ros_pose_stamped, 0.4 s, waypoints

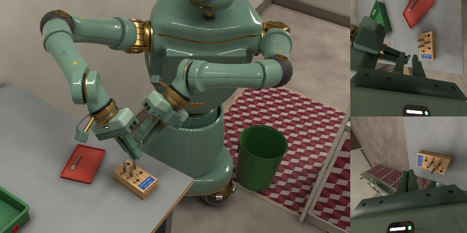R 668 -244 147, 27 54 -80, -41 -69 -60, 5. L 630 -225 162, 31 -60 -73, -21 71 -67, 20. Camera 1411 -258 934, -74 11 -66, 9 99 6
right_pose: {position: {x: 0.6676, y: -0.2441, z: 0.1471}, orientation: {x: -0.917, y: 0.242, z: -0.063, w: 0.309}}
right_gripper: {position: 0.0048}
left_pose: {position: {x: 0.6298, y: -0.2246, z: 0.1623}, orientation: {x: -0.154, y: 0.919, z: -0.347, w: 0.109}}
left_gripper: {position: 0.0204}

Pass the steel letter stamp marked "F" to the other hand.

right_pose: {position: {x: 0.6676, y: -0.2441, z: 0.1472}, orientation: {x: -0.917, y: 0.242, z: -0.063, w: 0.309}}
right_gripper: {position: 0.0000}
left_pose: {position: {x: 0.6292, y: -0.2249, z: 0.1625}, orientation: {x: -0.154, y: 0.918, z: -0.347, w: 0.110}}
left_gripper: {position: 0.0004}
